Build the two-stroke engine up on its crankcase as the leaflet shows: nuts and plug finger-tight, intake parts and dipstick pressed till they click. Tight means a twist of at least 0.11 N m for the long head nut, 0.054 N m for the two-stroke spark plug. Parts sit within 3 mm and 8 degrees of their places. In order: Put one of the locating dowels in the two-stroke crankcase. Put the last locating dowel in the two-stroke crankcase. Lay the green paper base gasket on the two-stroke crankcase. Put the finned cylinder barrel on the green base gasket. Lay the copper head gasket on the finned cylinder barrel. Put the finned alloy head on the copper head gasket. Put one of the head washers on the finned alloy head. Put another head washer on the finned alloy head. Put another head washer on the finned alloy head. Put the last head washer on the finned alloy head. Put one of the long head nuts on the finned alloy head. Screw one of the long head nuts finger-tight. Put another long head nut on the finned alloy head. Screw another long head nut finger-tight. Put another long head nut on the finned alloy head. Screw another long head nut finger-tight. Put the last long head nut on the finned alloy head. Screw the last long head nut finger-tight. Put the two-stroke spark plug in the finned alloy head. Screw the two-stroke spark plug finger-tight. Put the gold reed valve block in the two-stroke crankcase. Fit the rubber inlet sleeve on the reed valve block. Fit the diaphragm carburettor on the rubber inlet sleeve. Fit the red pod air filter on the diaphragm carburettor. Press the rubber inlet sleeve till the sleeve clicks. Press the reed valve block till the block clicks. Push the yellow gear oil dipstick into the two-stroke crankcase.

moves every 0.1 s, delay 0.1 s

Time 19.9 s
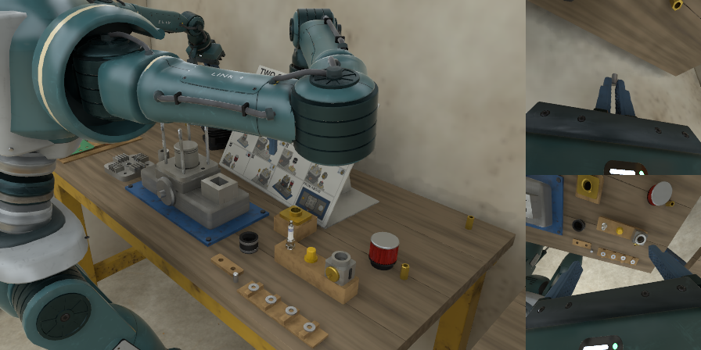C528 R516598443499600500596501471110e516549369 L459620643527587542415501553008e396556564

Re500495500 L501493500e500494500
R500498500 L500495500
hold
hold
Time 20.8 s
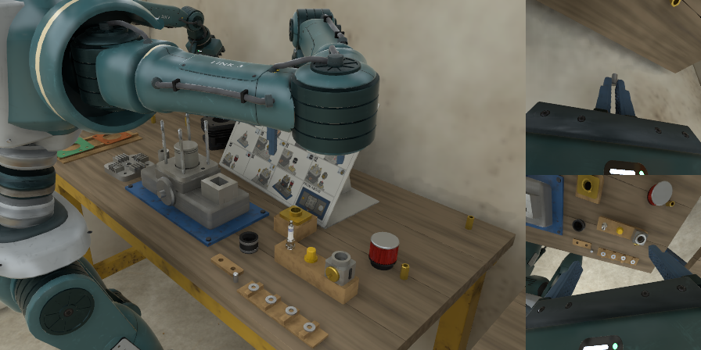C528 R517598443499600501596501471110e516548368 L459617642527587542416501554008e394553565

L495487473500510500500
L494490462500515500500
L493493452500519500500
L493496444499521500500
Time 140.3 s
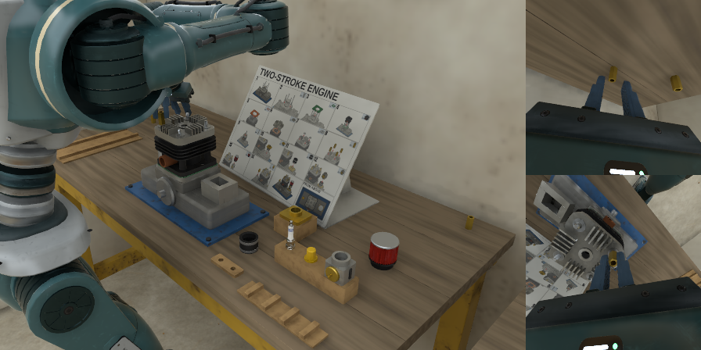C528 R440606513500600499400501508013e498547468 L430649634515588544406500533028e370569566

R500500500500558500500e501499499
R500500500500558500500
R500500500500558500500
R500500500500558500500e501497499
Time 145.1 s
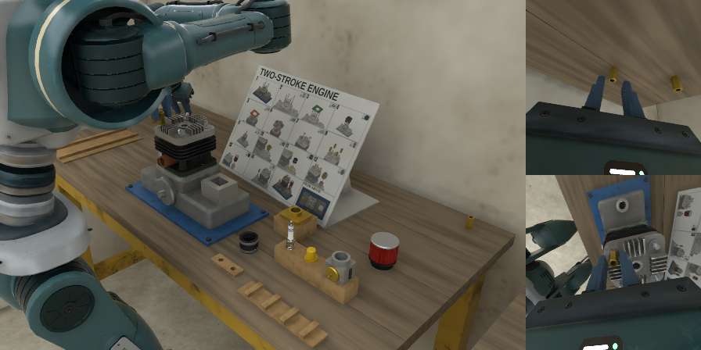C528 R440606513499600500547500588021e499547467 L430650634515588544406500533028e370569566

R500500500500442499500
R500500500500441499500
R500500499500440500500
R500500500500441500500
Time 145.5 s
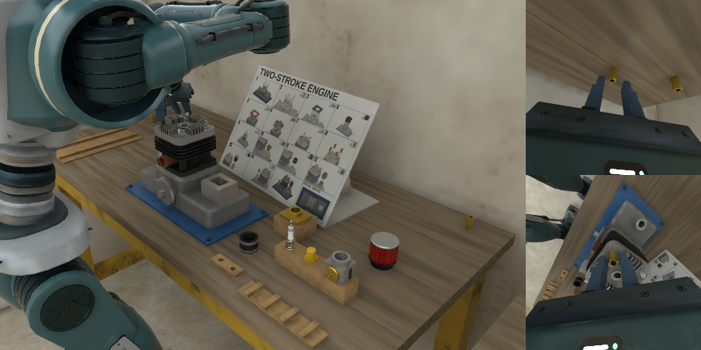C528 R440606513500600499473501596021e499547467 L430650634515588544406500533028e370569566

R500500500500442500500e500499500
R499500500500441500500
R500500500500441500500
R500500500500443500500
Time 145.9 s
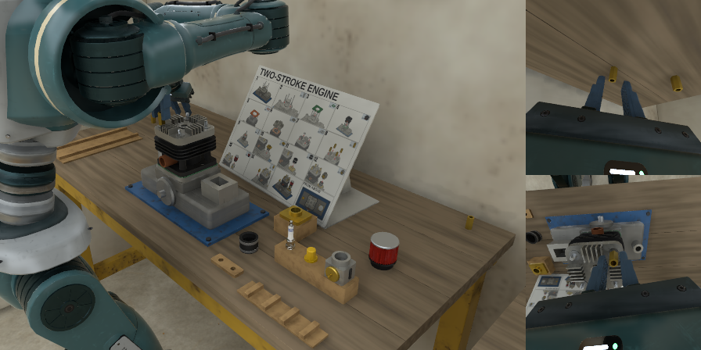C528 R440606513501600499409501541021e498547468 L430650634515588544406500533028e370569566

R500500500500454501500
R500500500500466501479e500497499
R500500500500482500500
R500500500
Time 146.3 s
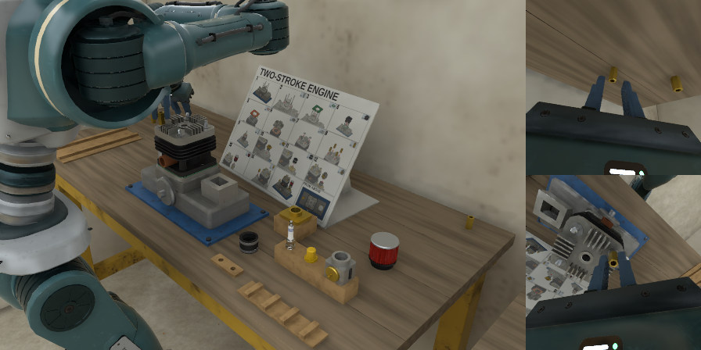C528 R440606513501600499400501491014e498546468 L430650634515588544406500533028e370569566

hold
R500500500500502500500
R500500500500512500500
R500500500500525500500
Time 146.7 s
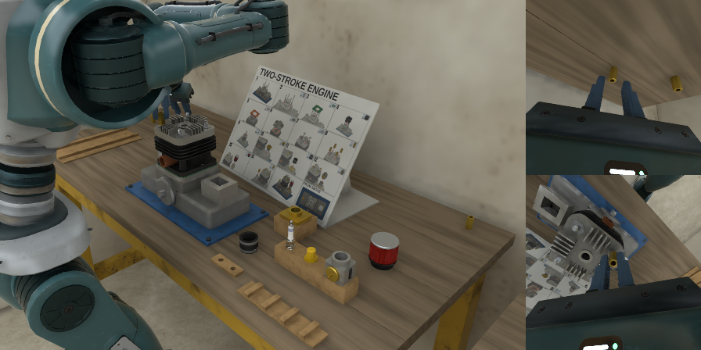C528 R440606513501600499400501497013e498547468 L430650634515588544406500533028e370569566

R500500500500541500500
R500500500500552500500
R500500500500558500500e501498499
R500500500500559500500
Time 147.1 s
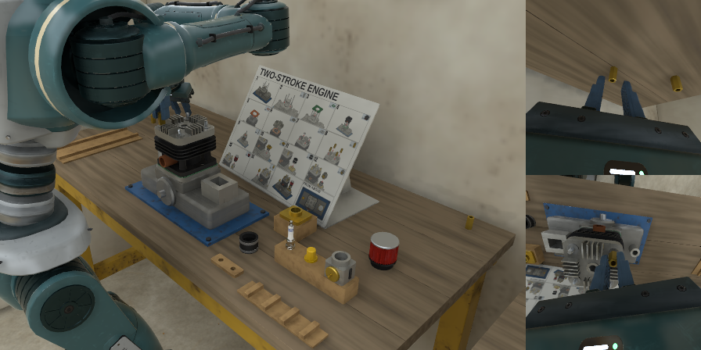C528 R440606513500600499422500563013e498547467 L430650634515588544406500533028e370569566

R500500500500559500500
R500500500500558500500
R500500500500558500500e501497499
R500500500499560500500
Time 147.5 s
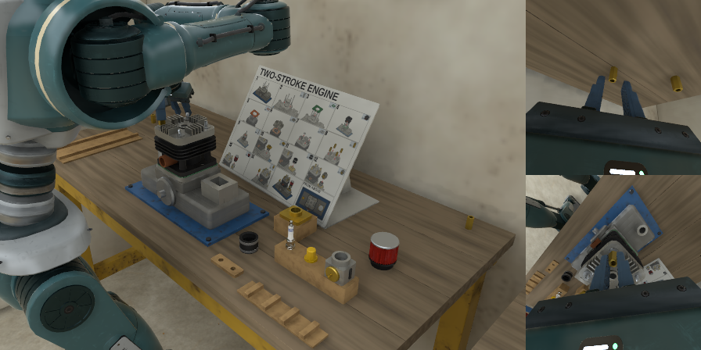C528 R440606513499600500498500600013e499547467 L430650634515588544406500533028e370569566

R500500500499559500500
R500500500500559500500
R500500500500559500500e501497499
R500500500500558500500
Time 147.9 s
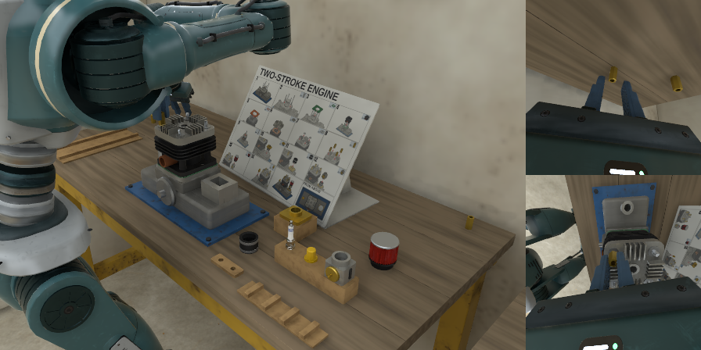C528 R440606513499600501576500566013e499546467 L430650634515588544406500533028e370569566

R500500500500559500500
R500500500500559500500e500498500
R500500500500559500500
R500500500500559500500
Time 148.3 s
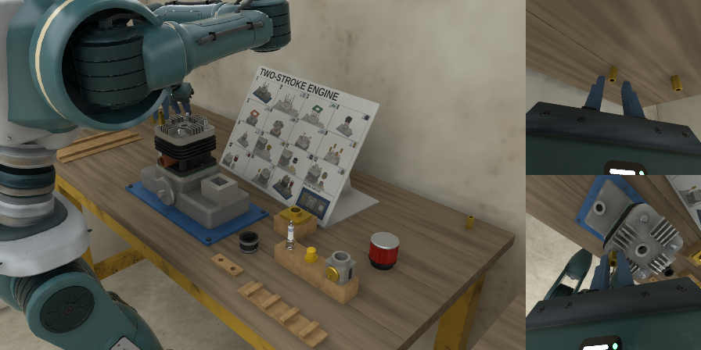C528 R440607513501600501599500485013e498545467 L430649634515588544406500533028e370569566

R500500500500560501500e500497500
R500500500500559501500
R500500500500558500500
R500500500500559500500
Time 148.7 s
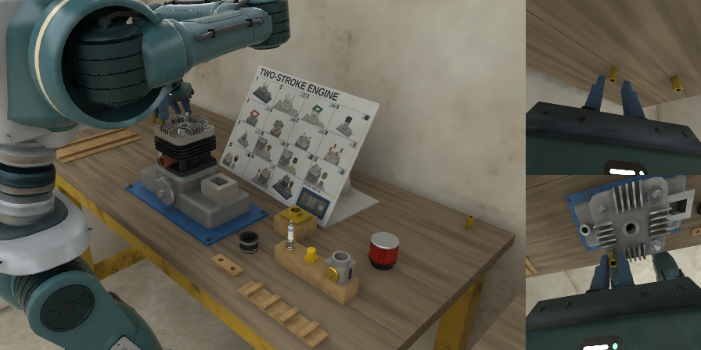C528 R440607513501600501551500414013e498545468 L430650634515588544406500533028e370569566

R500500500500559500500e500498500
R500500500500557500500
R500500500500547500500
R500500500500534500500e501497499
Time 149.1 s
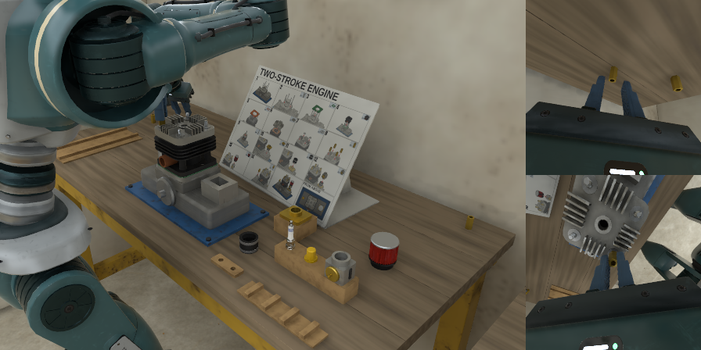C528 R440607513502600500469500405013e498544468 L430650634515588544406500533028e370569566

R500500500500519500500
hold
hold
hold
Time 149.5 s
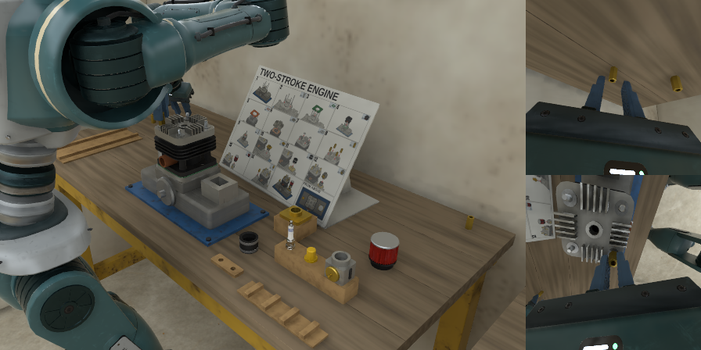C528 R440607513502600500459500409013e498544468 L430650634515588544406500533028e370569566

R500500500500500500514
R500500500500500500508
hold
hold
R500500500500493500500
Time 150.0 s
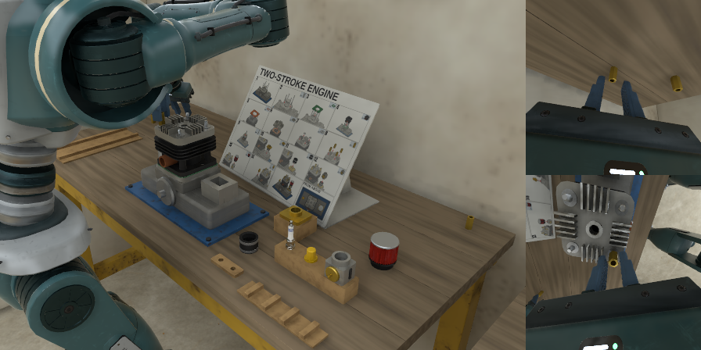C528 R440607513502600500458501409021e498544468 L430650634515588544406500533028e370569566

R500500500500482500500
R500500500500467500500
R500500500500453500500
R500500500500444500500
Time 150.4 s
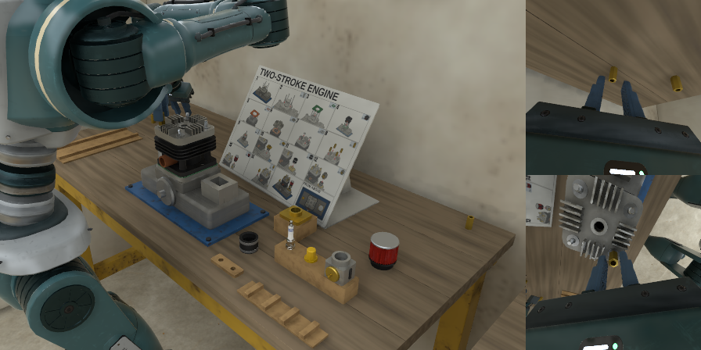C528 R440607513502600500492500400021e498544468 L430650634515588544406500533028e370569566

R500500500500441500500e501500499
R500500500500442500500
R500500500500441500500
R500500501500441500500e500500500
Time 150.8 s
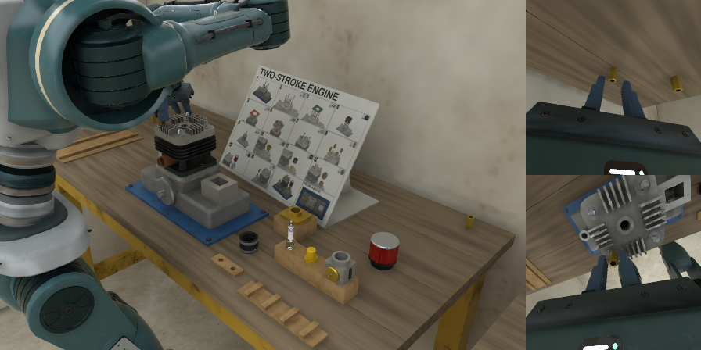C528 R440607513501600501578500437021e498545467 L430650634515588544406500533028e370570566

R500500501500441500500
R500500500500442500500
R500500500500441500500
R500500500500442500500e500500500
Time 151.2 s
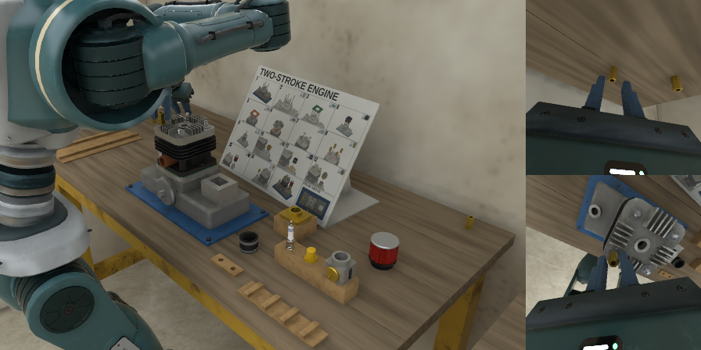C528 R440607513500600501600500509021e499546467 L430650634515588544406500533028e370569566

R500500500500442500500
R500500500500442500500
R500500500500440500500
R500500500500441500500e500499500
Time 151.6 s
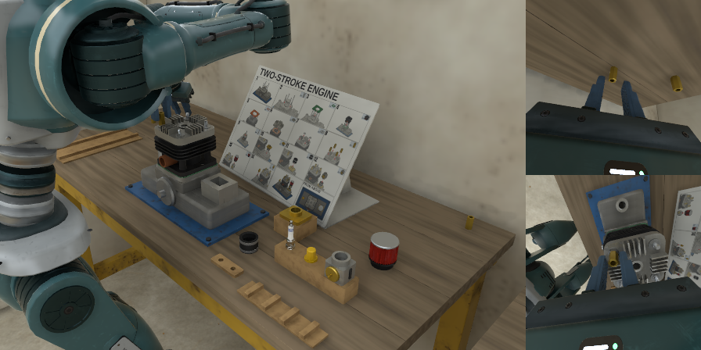C528 R440607513499600500558500582021e499547467 L430650634515588544406500533028e370569566

R500500499500441500500
R500500499501441500500
R500500500501440500500
R500500500500441500500e499500501
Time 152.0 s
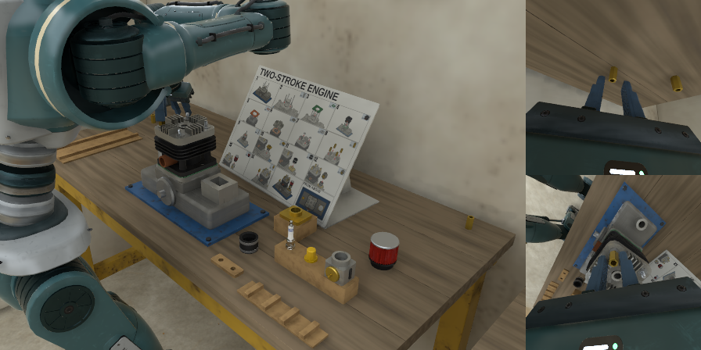C528 R440607513499600500463500593021e499547467 L430650634515588544406500533028e370569566

R500500500500442500500
R500500500500442500500
R500500500500441500500
R500500500501448500500e499498500
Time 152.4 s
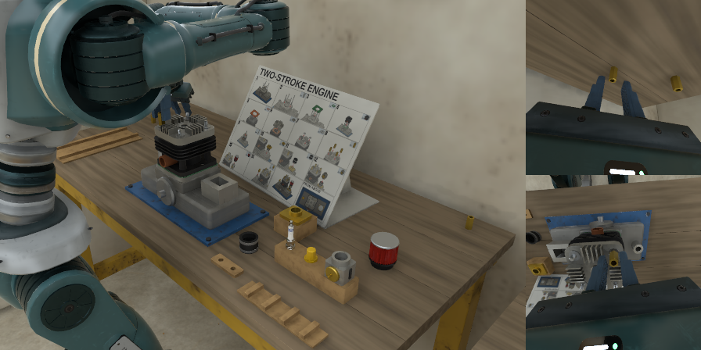C528 R440607513500600498409501542021e498548468 L430650634515588544406500533028e370569566

R500500500501459500500
R500500500500474500479
R500500500500489500500
R500500500500497500500
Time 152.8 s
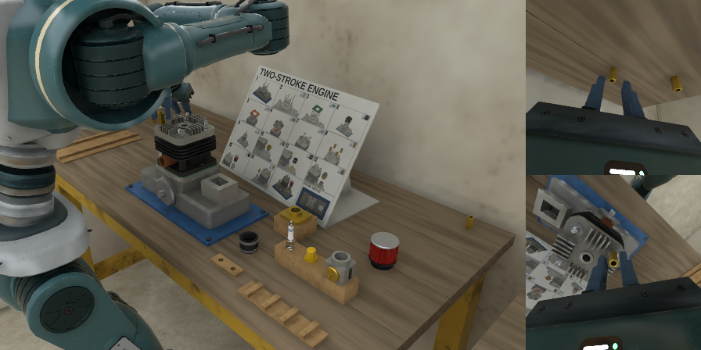C528 R440607513501600499400501491015e498547468 L430650634515588544406499533028e370569566

hold
R500500500500507500500
R500500500500519500500
R500500500500533500500
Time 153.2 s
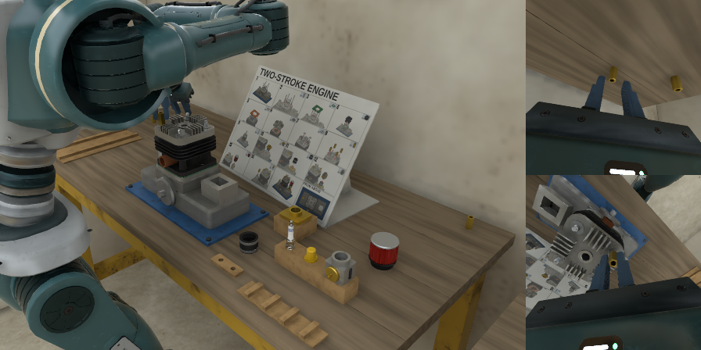C528 R440607513500600499400501503013e498547468 L430650634515588544406500533028e370569566

R500500500500547500500e500499500
R500500500500555500500
R500500500500559500500e501497499
R500500500500559500500
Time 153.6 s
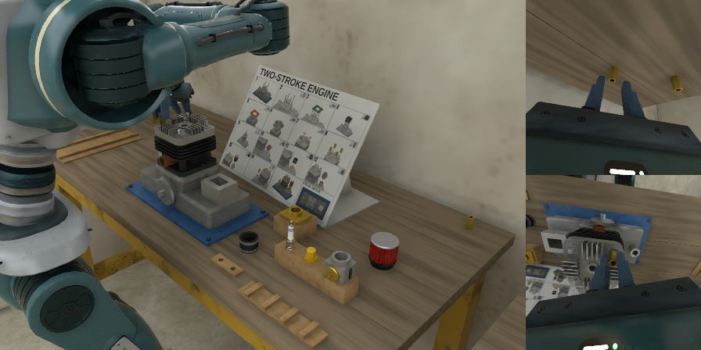C528 R440607513500600499423500563013e498547467 L430650634515588544406500533028e370569566

R500500500500558500500
R500500500500559500500
R500500500500559500500e500498500
R500500500499559500500
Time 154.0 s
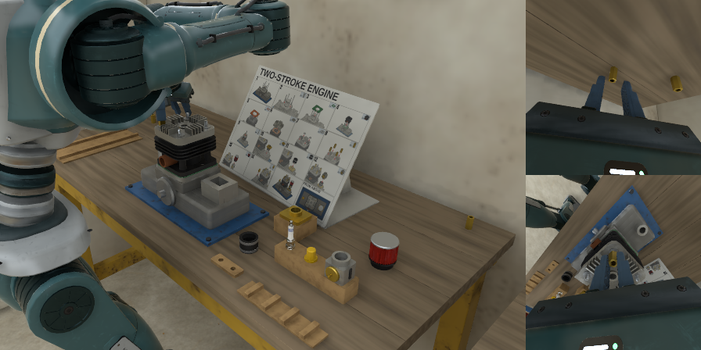C528 R440607513499600500498500600013e499547467 L430650634515588544406500533028e370569566

R500500500500560500500
R500500500500560500500e501497499
R500500500500558500500
R500500500500559501500
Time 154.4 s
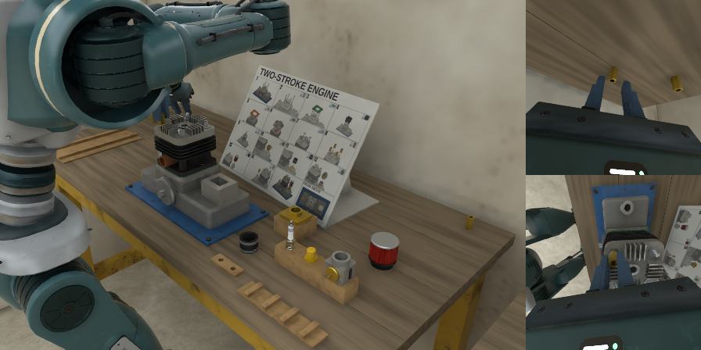C528 R440607513500600501576500565013e499546467 L430650634515588544406500533028e370569566

R500500500500559501500e500499500
R500500500500559500500
R500500500500558500500
R500500500500558501500e501498499
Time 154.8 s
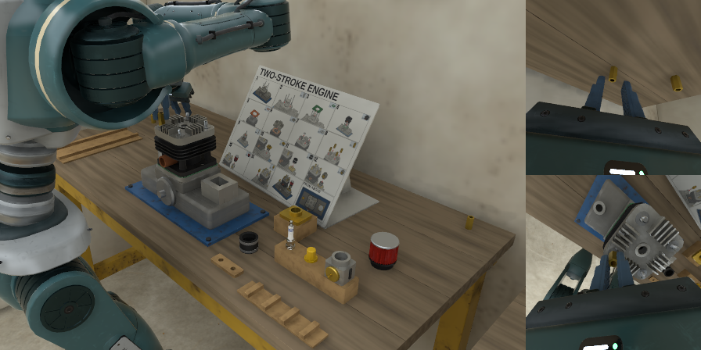C528 R440607513501600501599500483013e498546467 L430649634515588544406500533028e370569566

R500500500500559501500
R500500500500560500500
R500500500500558500500
R500500500500558500500e500497500
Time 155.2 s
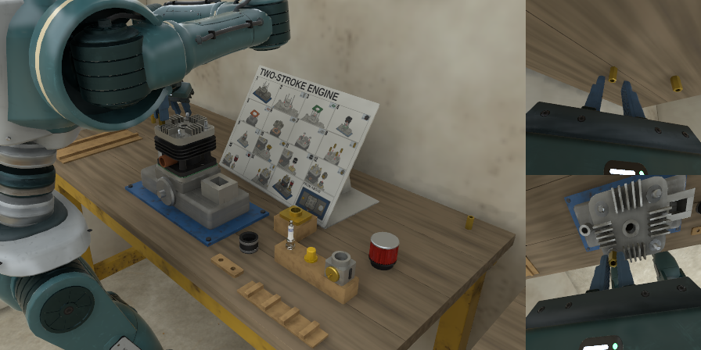C528 R440607513501600501551500414013e498545468 L430650634515588544406500533028e370569566

R500500500500559500500
R500500500500552500500
R500500500500541500500
R500500500500526500500
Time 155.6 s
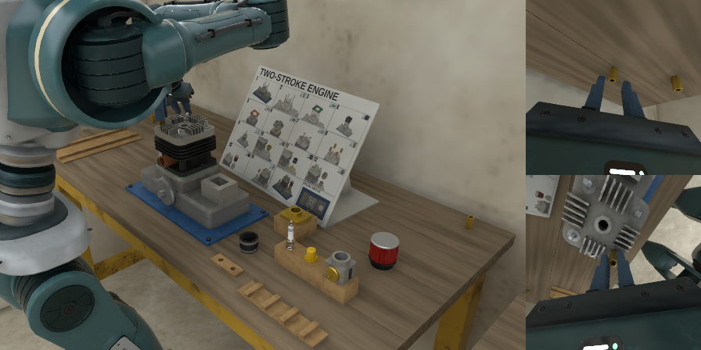C528 R440607513502600500474500404013e498545468 L430650634515588544406500533028e370569566

hold
hold
R500500500500500500500e501496499
hold
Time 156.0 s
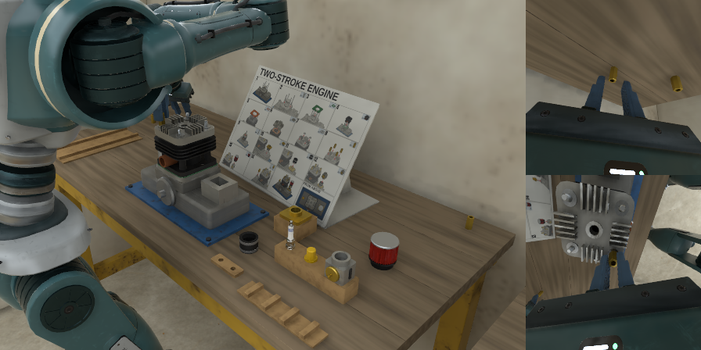C528 R440607513502600500459501409013e498544468 L430650634515588544406500533028e370569566

hold
hold
R500500500500500500514
R500500500500500500508
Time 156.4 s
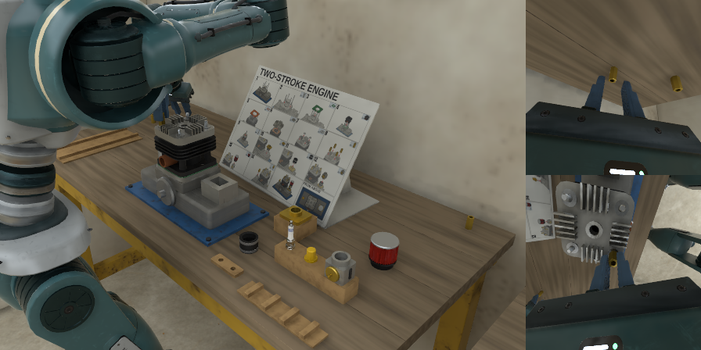C528 R440607513502600500459501409014e498544468 L430650634515588544406500533028e370569566

hold
hold
R500500500500494500500
R500500500500482500500
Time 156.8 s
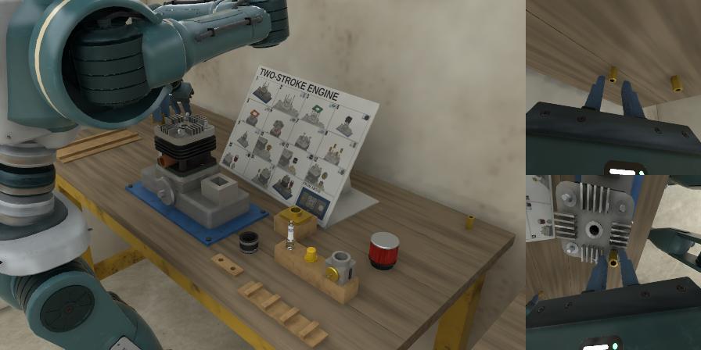C528 R440607513502600500459501409021e498544468 L430650634515588544406500533028e370569566

R500500500500467500500
R500500500500453500500
R500500500500445500500
R500500500500441500500e501499499
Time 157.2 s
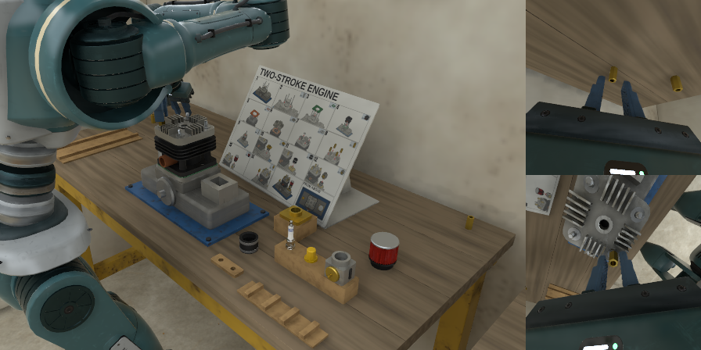C528 R440607513502600500513500401021e498545468 L430650634515588544406500533028e370569566

R500500500500441500500
R500500501500441500500
R500500501500440500500
R500500500500441500500e500500500
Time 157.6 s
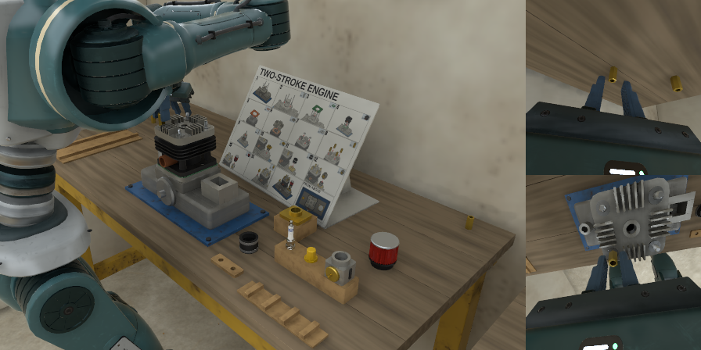C528 R440607513501600501584500446021e499546467 L430650634515588544406500533028e370569566

R500500500500441500500
R500500500500441500500
R500500500500441500500
R500500500500441500500e500501500
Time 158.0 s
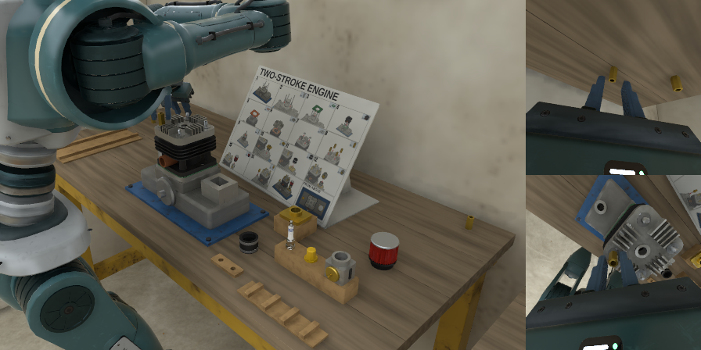C528 R440607513500600501595500531021e499546467 L430650634515588544406500533028e370569566

R500500500500442500500
R500500500500442500500
R500500500500441500500e500499500
R500500500500441500500
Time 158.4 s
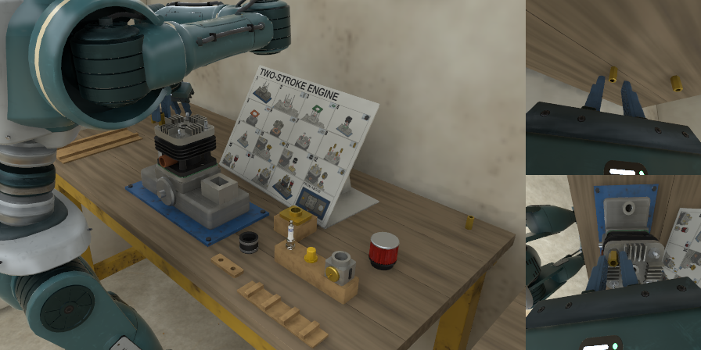C528 R440607513499600500538501593021e499547467 L430650634515588544406500533028e370569566

R500500500501442500500
R500501499501441500500
R500500499500441500500
R500500500500441500500e497498502
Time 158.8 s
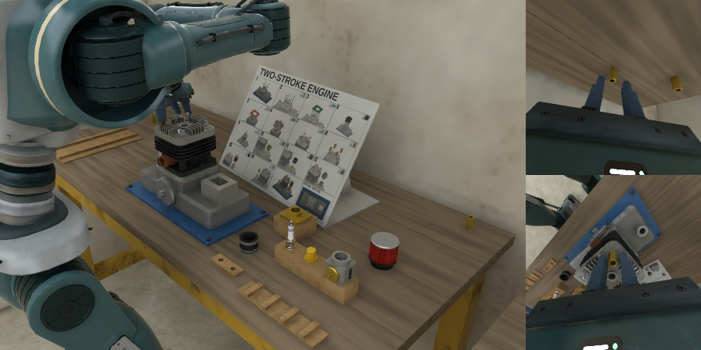C528 R440607513499600499453500588021e499548467 L430650634515588544406500533028e370569566

R500500500500442500500
R500500500501441500500
R500500500501447500500
R500500500500460500500
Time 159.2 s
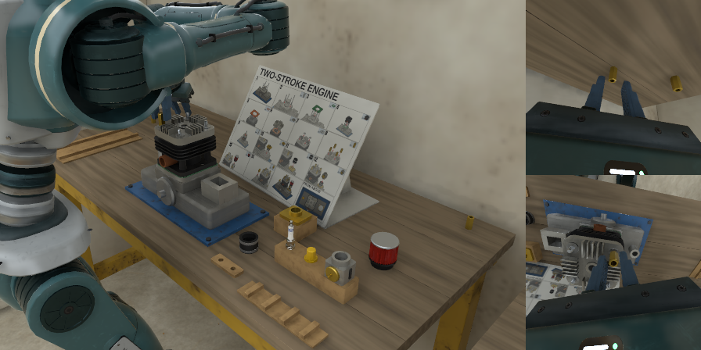C528 R440607513500600499403500522021e498547468 L430650634515588544406500533028e370569566

R500500500500474500479
R500500500500489500500
R500500500500497500500
hold
